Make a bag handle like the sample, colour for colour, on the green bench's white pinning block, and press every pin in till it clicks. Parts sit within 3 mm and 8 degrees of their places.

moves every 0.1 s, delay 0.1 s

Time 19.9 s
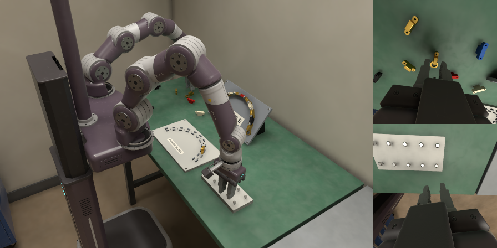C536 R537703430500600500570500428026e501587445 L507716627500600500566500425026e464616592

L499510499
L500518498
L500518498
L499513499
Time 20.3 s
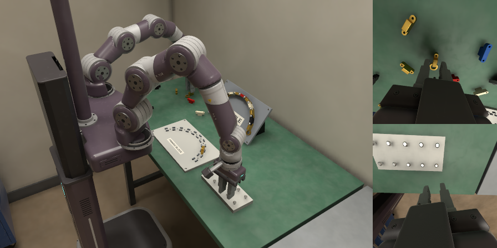C536 R537703430500600500570500428026e501587445 L507720627500600500566500425026e465619593

L498507500
hold
L499499500
hold
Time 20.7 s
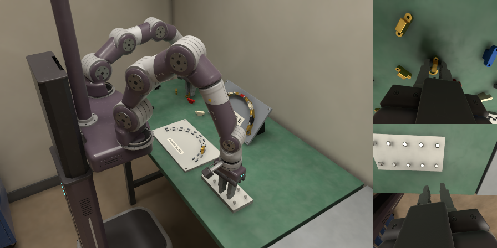C536 R537703430500600500570500428026e501587445 L507724627500600500566500425026e465621593

L499499500500500500474
hold
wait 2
L499498500
L499490500
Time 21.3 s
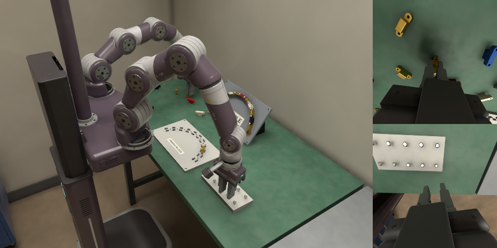C536 R537703430500600500570500428026e501587445 L507724626500600500566500425010e465621593

L499480498
L499469490
L499462480
L499469463
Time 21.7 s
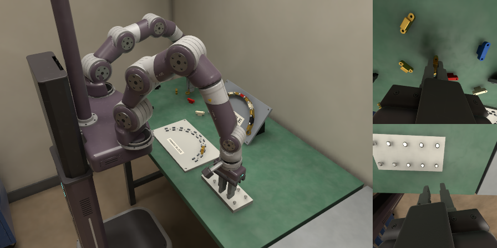C536 R537703430500600500570500428026e501587445 L507714624501600501566500425010e463611589

L500482447
L501492439499499501500
L501497437
L500499437499499500500
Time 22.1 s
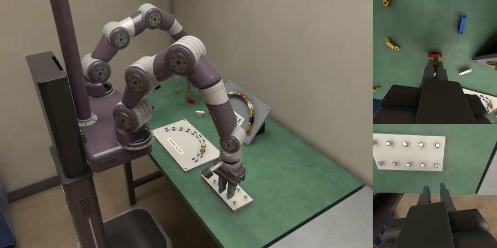C536 R537703429500600500570500428026e501587445 L508707604500600501566500425010e463602578

L499500436
L500500436
L500499436
L500499437499499500500
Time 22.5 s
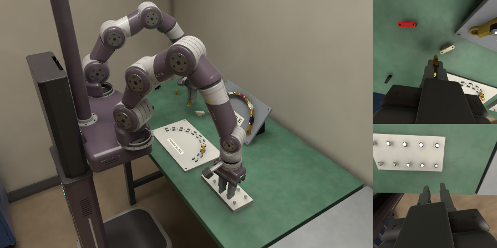C536 R537703429500600500570500428026e501587445 L509707573500600501567500426010e464596559

L500499437
L500499436
L500500436498499500500
L500500436
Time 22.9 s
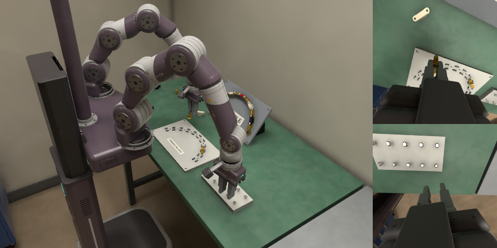C536 R537703429500600500570500428026e501587445 L510707545500600501568501427010e465596544

L500499437
L500499436499499500500
L501499437
L500501439
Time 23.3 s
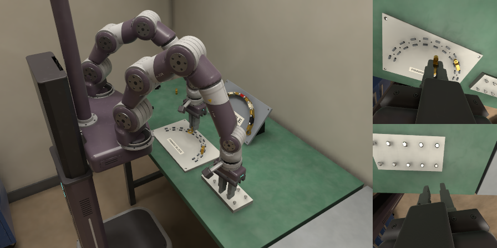C536 R537703429500600500570500428026e501587446 L510707521500600500569500427010e465597532

L500503443
L500509455
L499515470
L499516485
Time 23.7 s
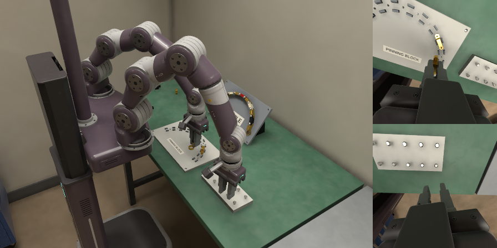C536 R537703429500600500570500428026e501587446 L511709497500600500569501428010e466603519

L499513496
L499507500
hold
hold
